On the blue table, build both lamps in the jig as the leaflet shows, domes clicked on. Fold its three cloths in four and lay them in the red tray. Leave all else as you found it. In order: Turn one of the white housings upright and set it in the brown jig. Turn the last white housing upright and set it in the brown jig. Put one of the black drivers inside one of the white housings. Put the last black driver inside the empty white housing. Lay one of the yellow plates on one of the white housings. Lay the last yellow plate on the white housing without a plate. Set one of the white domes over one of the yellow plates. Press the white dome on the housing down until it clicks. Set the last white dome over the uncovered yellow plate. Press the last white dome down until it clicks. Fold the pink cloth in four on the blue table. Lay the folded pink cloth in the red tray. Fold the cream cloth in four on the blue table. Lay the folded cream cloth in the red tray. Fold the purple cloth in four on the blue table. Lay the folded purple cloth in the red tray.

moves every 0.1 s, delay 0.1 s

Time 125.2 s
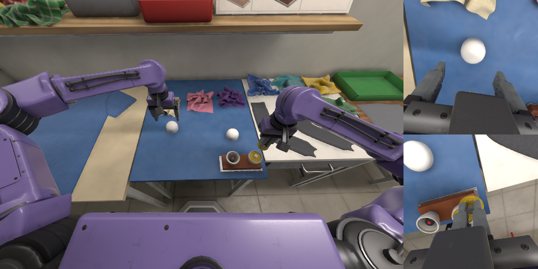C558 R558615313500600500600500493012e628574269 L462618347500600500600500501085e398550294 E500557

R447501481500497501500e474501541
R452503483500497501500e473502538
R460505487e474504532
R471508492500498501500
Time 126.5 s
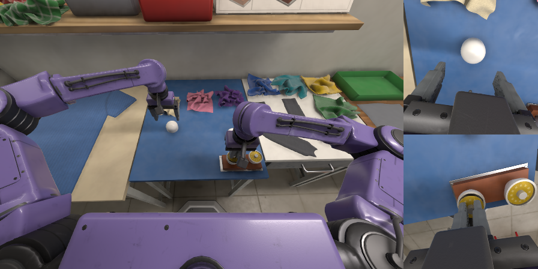C558 R531620304500600499600500498012e613576289 L462617347500600500600500501085e398550294 E500557

hold
R500500500
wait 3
R499500500
R499501500
R499502500
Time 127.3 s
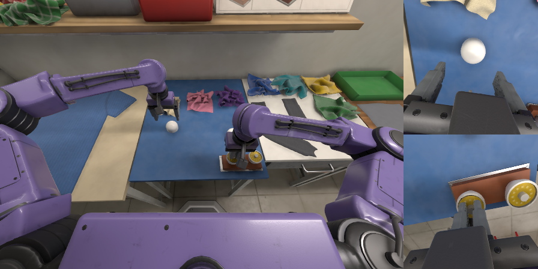C558 R531621304500600500600500499012e614576289 L462617347500600500600500501085e398550294 E500557

R500504500
R500505500
R500505500
R500504500
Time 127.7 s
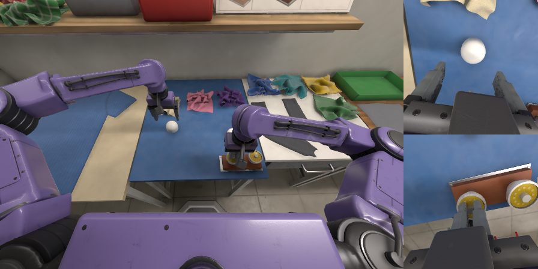C558 R531622304500600500600500498012e613577289 L462617347500600500600500501085e398550294 E500557

R500503499
hold
hold
hold
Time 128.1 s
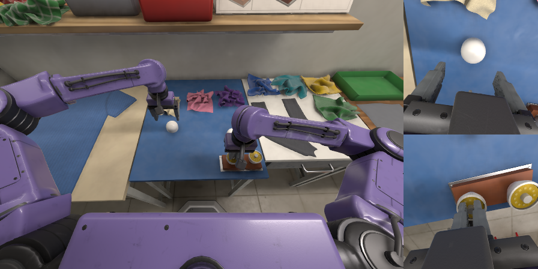C558 R531623304500600500600500498012e614577289 L462617347500600500600500501085e398550294 E500557

R500501500
R500499500500500500512
hold
hold
hold
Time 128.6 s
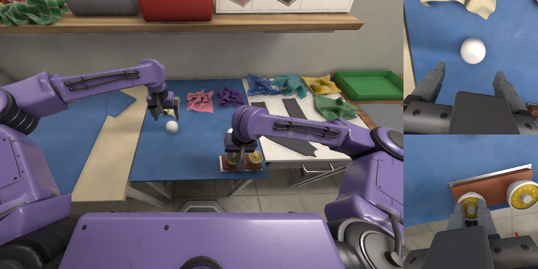C558 R531622304500600500600500498024e613577289 L462617347500600500600500501085e398550294 E500557

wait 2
R501492502e498497501
R501485506500500499540e498494503
R504482519500500499540e498493503
R506486533500500500540e497495503
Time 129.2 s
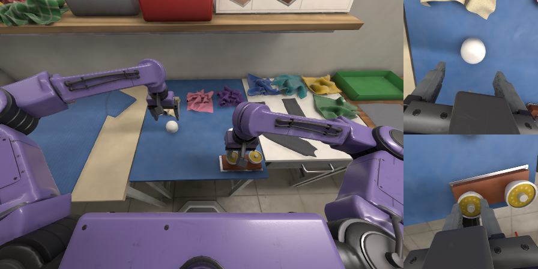C558 R531619305500600500600500498049e613576290 L462617347500600500600500501085e398550294 E500557

R508493545500500500522e496500504
R509498551e493505506
R509503553
R510506552
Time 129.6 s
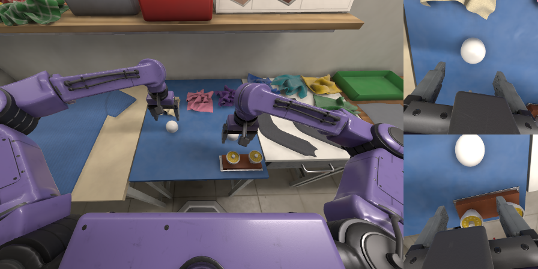C558 R534617320500600499600500498085e612575291 L462617347500600500600500501085e398550294 E500557

R508507544
R507506534e492507506
R504503520
R502502509
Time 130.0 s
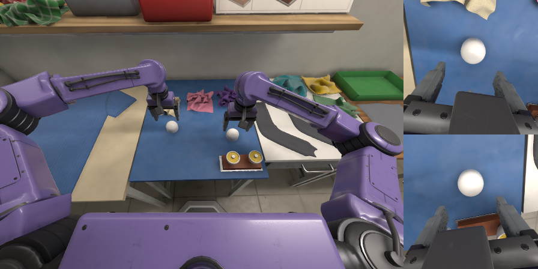C558 R537619335500600499600500499085e609577294 L462617347500600500600500501085e398550294 E500557

hold
hold
hold
R500504502500500500497 L500505502500500500497
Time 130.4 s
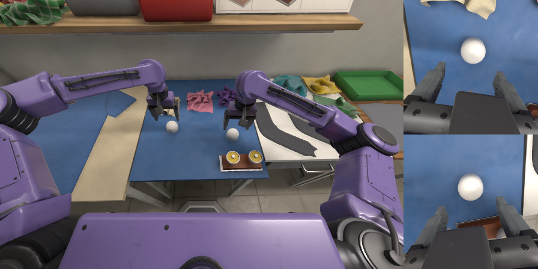C558 R537619336500600500600500499085e608578294 L462617347500600500600500501085e398550294 E500557

R501510504 L501511504500501500500
R501518506 L502520507
R501524507 L502526509500502500500
R501527506e498518498 L502530508
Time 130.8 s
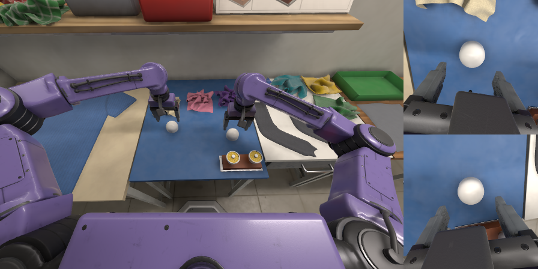C558 R537623338500600500600500499082e608580294 L462621349500600500600500500082e399551295 E500557

R501528504e500519496 L501531505
R501529501e500520495 L501532502
R501528500501500500497 L500531501
R500524500 L500527501e501515504
